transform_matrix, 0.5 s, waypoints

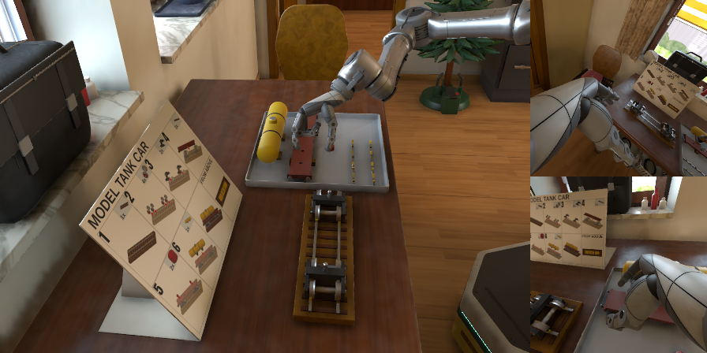R 759 -209 91, 24 57 -79, 92 -39 0, 39, tips 12 12 134, 16 89 135, 7 47 80, -11 43 71. L 532 350 291, 31 -76 -57, -88 -45 12, 104, tips 9 10 133, 25 -112 135, 6 -113 135, -11 -113 131. Base. Camera 1066 740 707, -15 -80 -58, -97 22 -5
right matrix: 0.308 0.922 0.236 0.759 0.727 -0.388 0.566 -0.209 0.613 -0.003 -0.790 0.091; gripper: 0.039; thumb: 0.012 0.012 0.134; index: 0.016 0.089 0.135; middle: 0.007 0.047 0.080; ring: -0.011 0.043 0.071
left matrix: 0.352 -0.882 0.313 0.532 -0.463 -0.455 -0.761 0.350 0.813 0.123 -0.568 0.291; gripper: 0.104; thumb: 0.009 0.010 0.133; index: 0.025 -0.112 0.135; middle: 0.006 -0.113 0.135; ring: -0.011 -0.113 0.131
base: 0.000 0.000 0.000

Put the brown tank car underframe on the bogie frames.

right matrix: 0.335 0.921 0.197 0.747 0.792 -0.389 0.471 -0.322 0.511 -0.002 -0.860 0.072; thumb: 0.013 0.012 0.134; index: 0.017 0.089 0.135; middle: 0.007 0.047 0.081
left matrix: 0.352 -0.882 0.313 0.532 -0.464 -0.455 -0.760 0.350 0.813 0.123 -0.569 0.291
